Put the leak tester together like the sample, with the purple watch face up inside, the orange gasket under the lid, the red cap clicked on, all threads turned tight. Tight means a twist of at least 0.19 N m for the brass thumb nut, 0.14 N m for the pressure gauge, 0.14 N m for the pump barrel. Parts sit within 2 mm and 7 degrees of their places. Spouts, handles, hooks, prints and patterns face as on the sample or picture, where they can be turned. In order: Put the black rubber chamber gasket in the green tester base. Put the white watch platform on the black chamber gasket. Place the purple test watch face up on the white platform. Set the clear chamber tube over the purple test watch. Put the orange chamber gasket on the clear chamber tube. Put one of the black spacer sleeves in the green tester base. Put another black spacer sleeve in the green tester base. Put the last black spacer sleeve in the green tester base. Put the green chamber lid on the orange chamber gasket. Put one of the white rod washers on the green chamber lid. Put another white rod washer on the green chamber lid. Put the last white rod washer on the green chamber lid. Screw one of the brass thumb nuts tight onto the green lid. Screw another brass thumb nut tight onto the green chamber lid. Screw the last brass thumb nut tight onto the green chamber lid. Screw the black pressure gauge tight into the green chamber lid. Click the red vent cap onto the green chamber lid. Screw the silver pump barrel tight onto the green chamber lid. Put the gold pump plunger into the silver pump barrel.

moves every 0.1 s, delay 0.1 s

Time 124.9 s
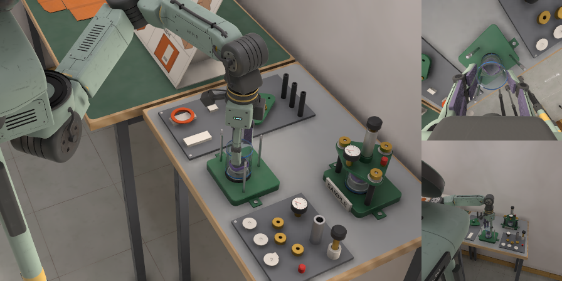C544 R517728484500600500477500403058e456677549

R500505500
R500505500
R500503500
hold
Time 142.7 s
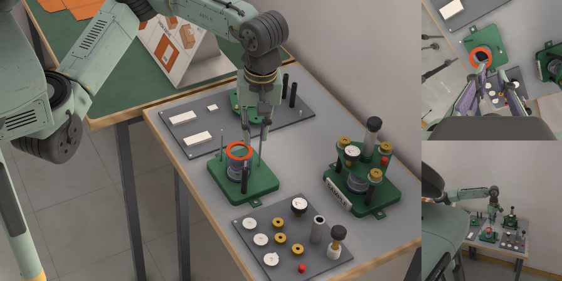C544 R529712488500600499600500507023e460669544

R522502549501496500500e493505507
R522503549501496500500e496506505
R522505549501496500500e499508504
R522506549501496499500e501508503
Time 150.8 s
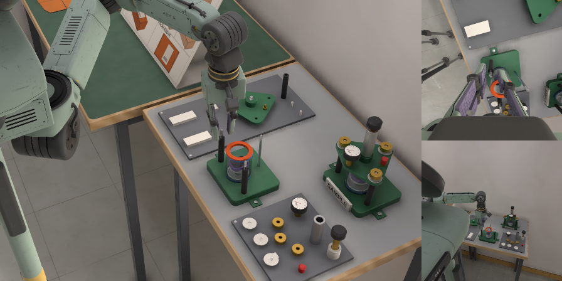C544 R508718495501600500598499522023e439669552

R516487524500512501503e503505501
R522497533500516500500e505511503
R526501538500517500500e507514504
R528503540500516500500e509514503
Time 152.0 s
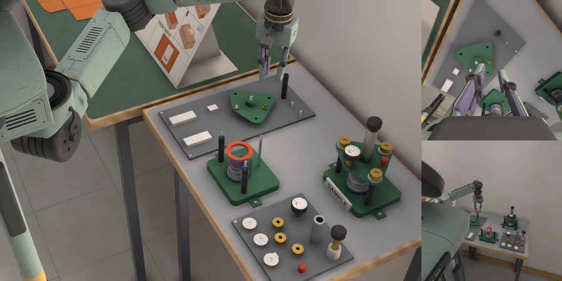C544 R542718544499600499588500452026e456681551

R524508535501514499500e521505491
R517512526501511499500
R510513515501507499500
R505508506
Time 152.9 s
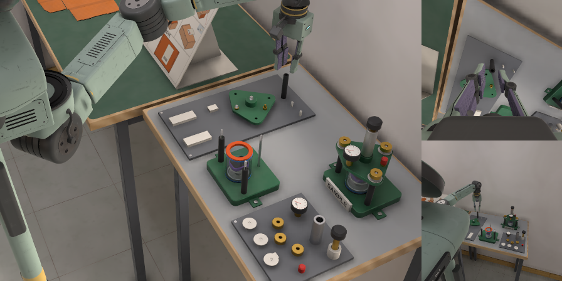C544 R550723555500600500578500437026e463685548

R501517498500507500500
R501522499500506500500
R500519499
R499512500
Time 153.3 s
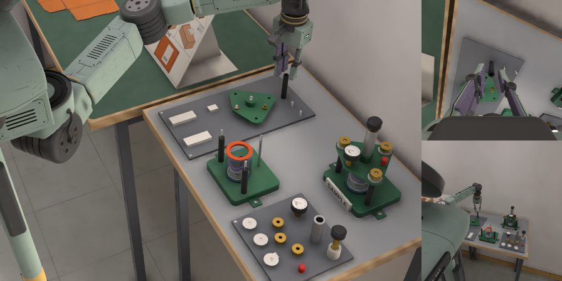C544 R550731555500600500573500432026e462689550

hold
R500500500
R500500500500500500483
hold
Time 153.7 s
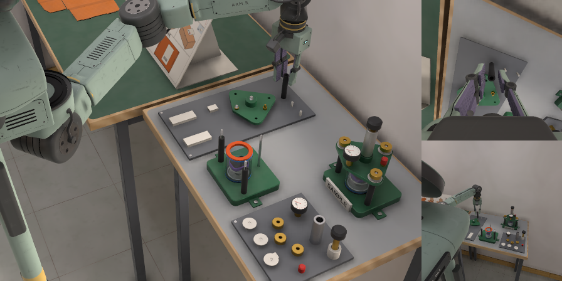C544 R550732555500600500573500432023e462690550

R500500500
hold
hold
hold
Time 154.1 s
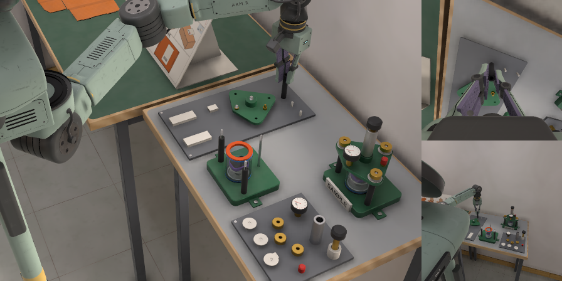C544 R550732555500600500573500432011e462690550

R500498500
R500490500500500500497e501491498
R500479499
R498467494500501500500
R496461487500503500500
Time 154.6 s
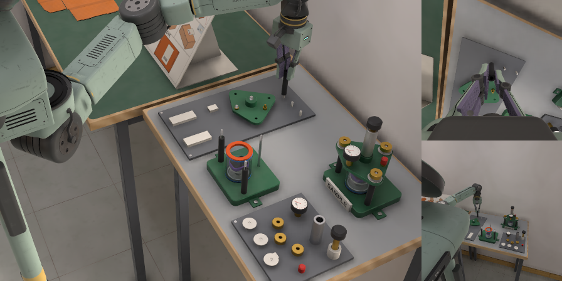C544 R550724554500600500573500431011e462685549

R492465474500507500500
R488473460500510500500e493484499
R486480454500511500500
R484483452500511501500
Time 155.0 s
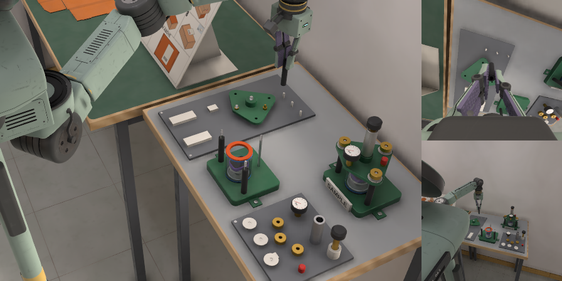C544 R546712541501600500565500424011e460679548

R485484452499512501500
R485484452499512500500e500491497
R485484452499512500500e502489495
R485484452499512501500e504490494
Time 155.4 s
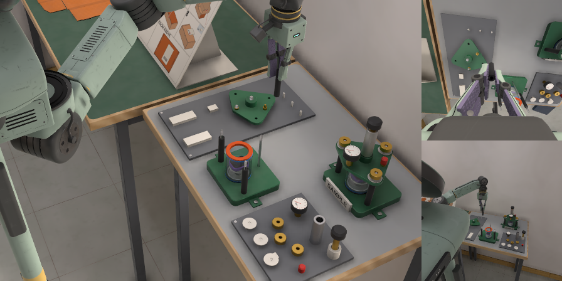C544 R538703518501600500548500412011e459675547

R485484452499512501500e507490492
R485485452500511501500
R485492453500512500500
R488501459499511500500
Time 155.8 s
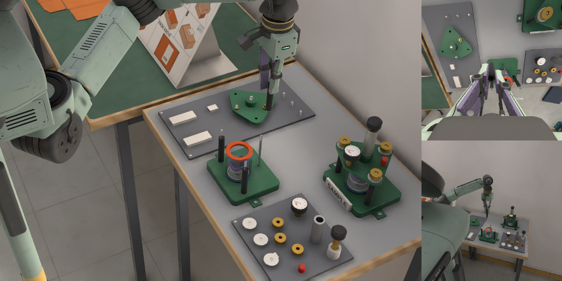C544 R532698497500600501532501405011e462671544

R492511473499507501500
R497516488
R499512496
R500505499499500500500
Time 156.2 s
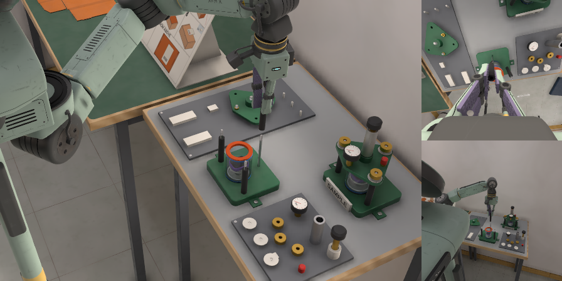C544 R530702490500600501526501403011e465673543

hold
R500500501
hold
R500502500500500499500
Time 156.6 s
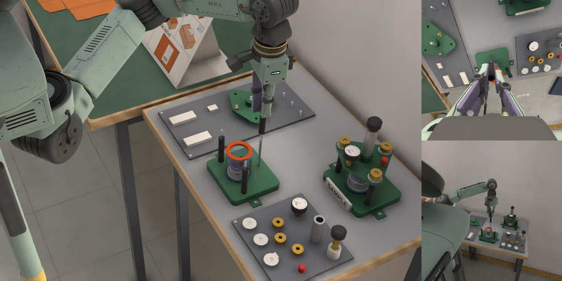C544 R529703490500600500526500403011e464674544

R499504500
R499506500500500499500e496500502
R500507500
R500509500
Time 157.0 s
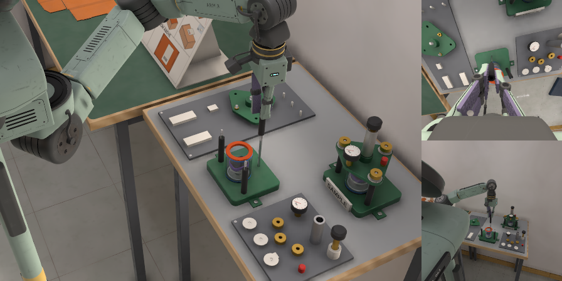C544 R529705490501600500526500403011e463674544

R500512500
R500518500
R500523500
R500525500
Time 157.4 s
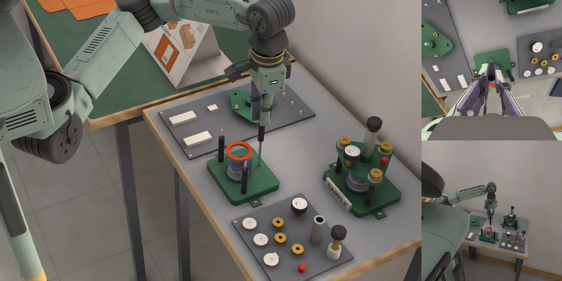C544 R529711490501600500526500403011e463678546

R500526500
R500525500e498508504
R500525500e498508504
R500521501
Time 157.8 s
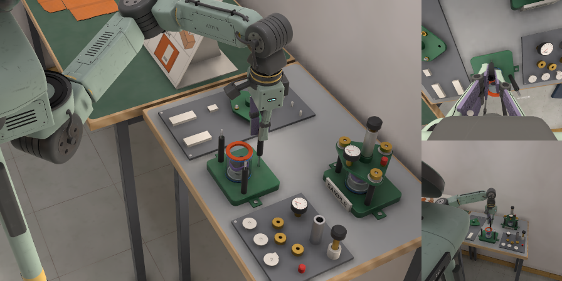C544 R529724490501600500526500403011e463683548

R500518500
R500512500
R500507500
hold
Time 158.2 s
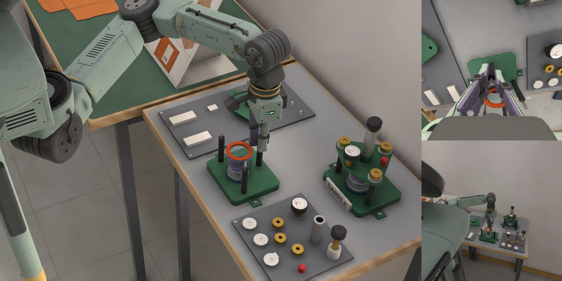C544 R529729490501600500526500403011e463686549

hold
hold
R500500500500500500512
hold
hold
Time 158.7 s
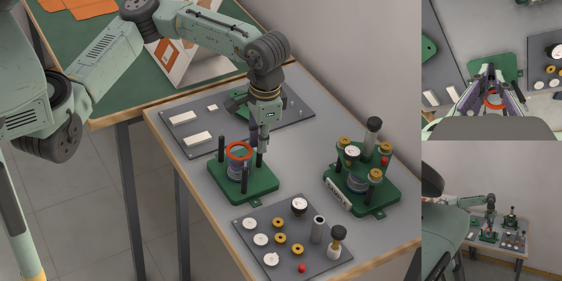C544 R529730490501600500526500403013e463686549

hold
hold
hold
R500495500
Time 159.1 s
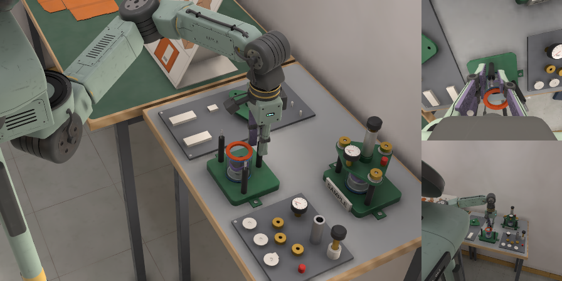C544 R529730490501600500526500403023e463686549

R500486500
R499473501e499484496
R499462503500500501500e494466492
R499464514500500501518e489468495
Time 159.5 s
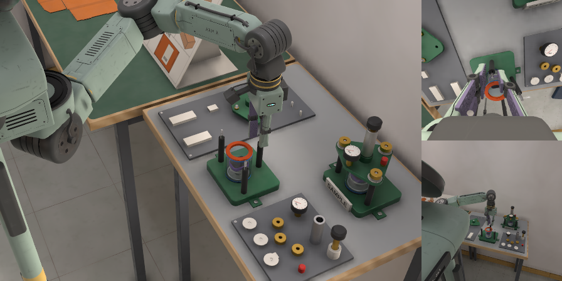C544 R529717491501600500526500403023e462679547

R499477532e483486504
R499494546e479503512
R499507550e477511515
R498513551e479513514
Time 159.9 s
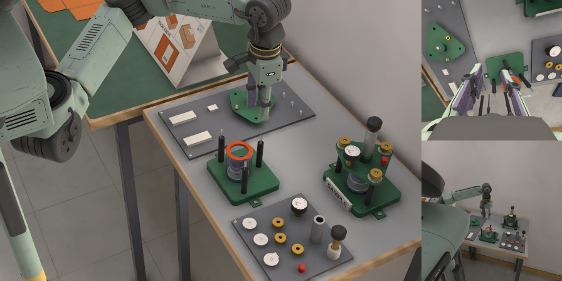C544 R529715510500600499526499403041e453677551

R498515549e477505511
R498516551e476498508
R498516550e480501507
R498518547e485511508
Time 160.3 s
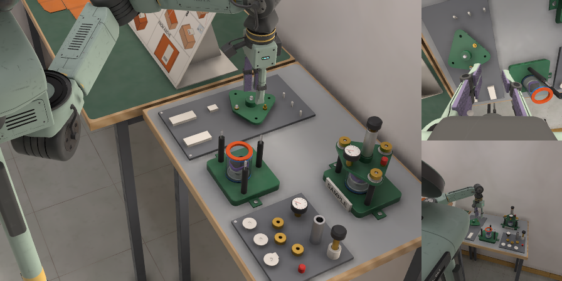C544 R528721529500600499526499403041e443679555

R499521543e489513507
R499521532
R499521519
R500515507501500500500
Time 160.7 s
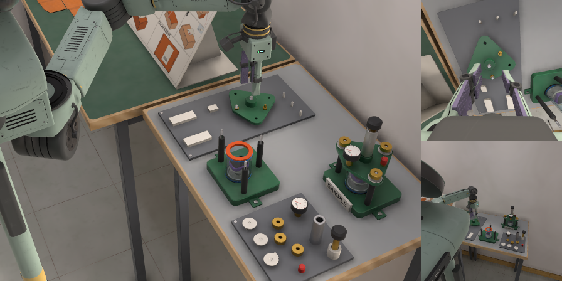C544 R527730544500600499526499403041e439685558

hold
R500501500
hold
hold
R500505499
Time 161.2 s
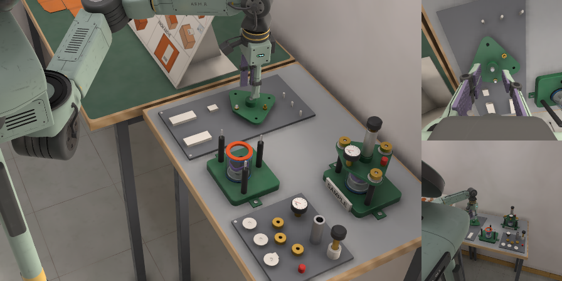C544 R527732544500600500526500403041e439686558

R500511498
R500516499
R500518500
R500516500
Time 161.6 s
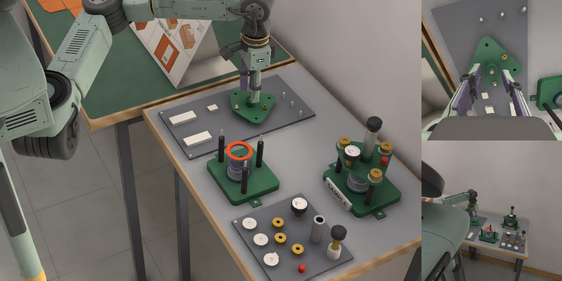C544 R527737544500600500526500403041e439689559

R500513500e498503501
R500507500
hold
hold
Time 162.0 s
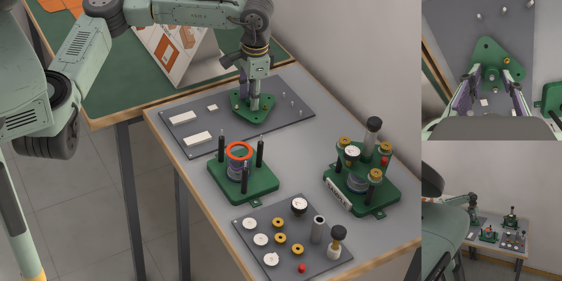C544 R527741544500600500526500403041e439690559

R500500500500500500481
hold
hold
hold
hold
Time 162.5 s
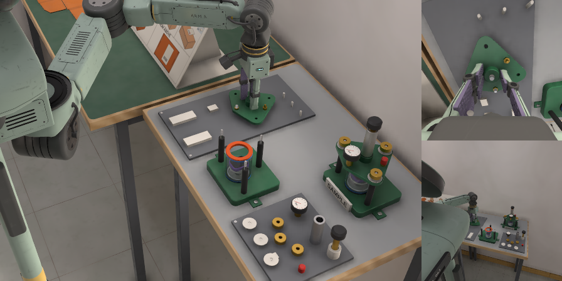C544 R527741544500600500526500403029e439690559

hold
R500500500500500500491
hold
R500495499
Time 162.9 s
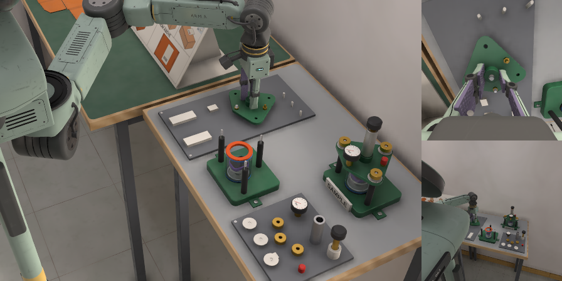C544 R527741544500600500526500403028e439690559

R500487497
R498478489
R496473477
R494470466
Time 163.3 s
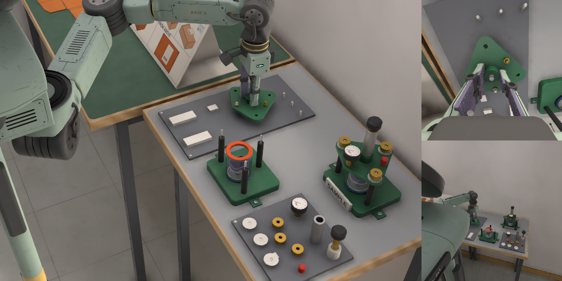C544 R527735540500600500526500404028e439687558

R494471461e505481494
R493472459e507481493
R493472459e508481492
R493474458e509481491
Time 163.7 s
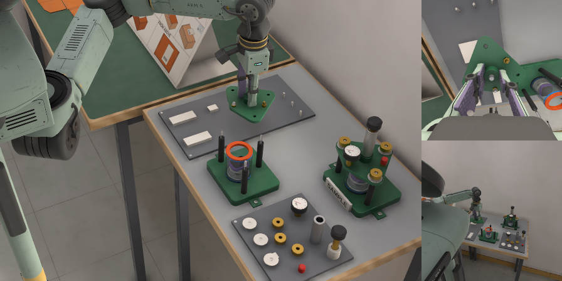C544 R524721521500600501526501403028e442678555

R493476456e511482490
R493481454e513485490
R492487453e514487490
R492493454e515488489
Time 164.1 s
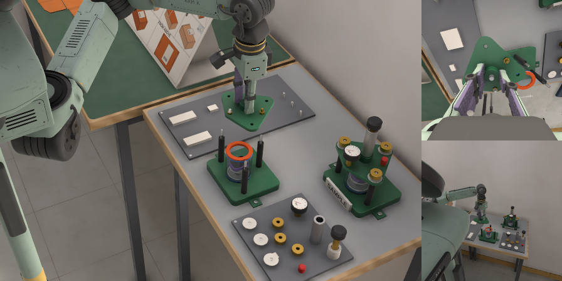C544 R521713504500600501526501404028e447671551

R493497455e516490489
R494501463e515493490
R496505475e510497494
R498506486e505500498
